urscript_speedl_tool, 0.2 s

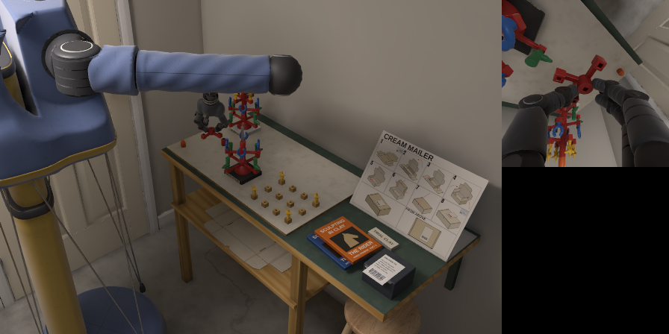R -165 1129 1923, -5 91 42, -96 -15 23, 25, tips 0 -23 177, 15 20 178, -15 29 178. Base. Camera 1300, 0 57 82, 100 1 0

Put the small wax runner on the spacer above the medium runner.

speedl(in_tool([-0.020, -0.127, -0.225, 0.10, -0.03, 0.22]), a=5)
rq_move(239)
set_thumb([0.000, 0.000, 0.000])
set_index([0.000, 0.000, 0.000])
set_middle([0.000, 0.000, 0.000])
set_base([0.000, 0.000, 0.00])
